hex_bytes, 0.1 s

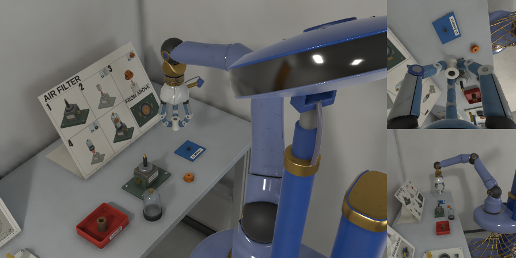R -57 973 1247, 0 100 -1, 2 -1 -100, 23, tips 0 -19 146, 18 10 145, -17 9 146. Base. Camera 1138, 0 63 78, 100 0 0

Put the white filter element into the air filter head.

7408D47C6800800800F04800800800800800800800800800800800800
